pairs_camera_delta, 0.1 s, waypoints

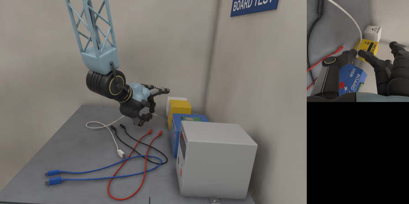R -14 38 881, 42 34 84, 37 -91 18, 1, tips 0 -14 175, 30 95 176, 0 10 178, -30 99 175. Camera 378, 7 -95 -29

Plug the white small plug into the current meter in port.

position x=+20 y=+1 z=+37 rotation rx=+11.0 ry=-6.6 rz=-2.0 grip=-1 thumb thumb_x=+0 thumb_y=+9 thumb_z=-4 index index_x=+0 index_y=+0 index_z=+0 middle middle_x=+0 middle_y=-13 middle_z=-6 ring ring_x=+0 ring_y=+0 ring_z=+0
